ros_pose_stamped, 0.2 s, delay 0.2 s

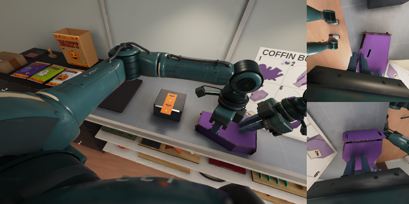R 510 -91 900, -12 51 -85, -98 -22 0, 18. L 431 -4 923, 0 -1 -100, 99 -15 0, 9. Base. Head 31 45. Camera 98 43 1305, 61 37 -70, 52 -85 0
right_pose: {position: {x: 0.5095, y: -0.0908, z: 0.9000}, orientation: {x: -0.751, y: 0.602, z: 0.213, w: 0.168}}
right_gripper: {position: 0.0181}
left_pose: {position: {x: 0.4311, y: -0.0043, z: 0.9232}, orientation: {x: 0.757, y: 0.654, z: -0.002, w: 0.005}}
left_gripper: {position: 0.0094}
base: {forward: 0.0000, left: 0.0000, turn_left: 0.000}
head: {pan: 0.547, tilt: 0.778}

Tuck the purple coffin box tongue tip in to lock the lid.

right_pose: {position: {x: 0.5094, y: -0.0910, z: 0.8954}, orientation: {x: -0.751, y: 0.603, z: 0.212, w: 0.165}}
right_gripper: {position: 0.0180}
left_pose: {position: {x: 0.4390, y: -0.0058, z: 0.9141}, orientation: {x: 0.757, y: 0.653, z: -0.002, w: 0.005}}
left_gripper: {position: 0.0097}
base: {forward: -0.0001, left: 0.0001, turn_left: 0.000}
